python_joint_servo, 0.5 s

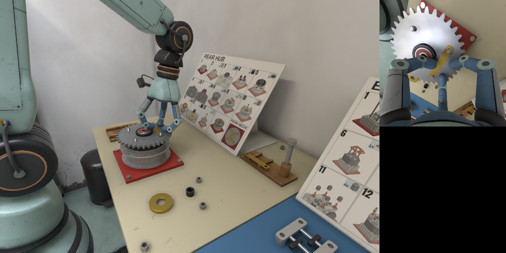R joints -5 -9 120 1 70 8, 274 30 90, -23 1 -97, 97 -6 -23, 27, tips 0 -21 132, 19 11 132, -19 11 132. Torso joints 126. Base. Camera 66 -462 345, 49 76 -42, 84 -54 1
arm.servo_j([-0.087, -0.153, 2.100, 0.012, 1.214, 0.144])
arm.gripper.move(0.027)
arm.move_thumb(0.000, -0.021, 0.132)
arm.move_index(0.019, 0.011, 0.132)
arm.move_middle(-0.019, 0.011, 0.132)
torso.move(0.126)
base.move(0.000, 0.000, 0.000)

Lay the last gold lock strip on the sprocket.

arm.servo_j([0.017, -0.126, 1.948, 0.015, 1.314, 0.038])
arm.gripper.move(0.034)
arm.move_thumb(0.000, -0.024, 0.132)
arm.move_index(0.021, 0.013, 0.133)
arm.move_middle(-0.022, 0.013, 0.133)
